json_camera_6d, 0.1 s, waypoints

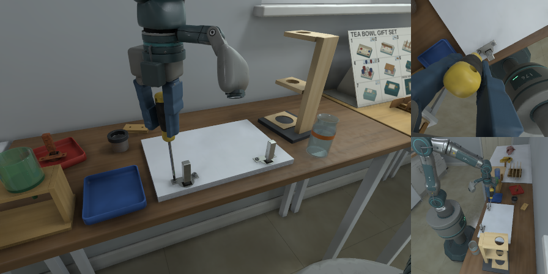R -69 -17 441, -1 84 54, 91 24 -35, 30. Base. Camera 378, 1 -85 -53
{"arm": {"position": [-0.069, -0.017, 0.441], "rotation": [0.423, -0.481, 0.768, 0.906, 0.235, -0.352], "gripper": 0.030}, "base": [0.000, 0.000, 0.000]}

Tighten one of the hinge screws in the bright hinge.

{"arm": {"position": [-0.069, -0.011, 0.445], "rotation": [0.445, -0.476, 0.759, 0.896, 0.241, -0.374], "gripper": 0.020}, "base": [0.000, 0.000, 0.000]}
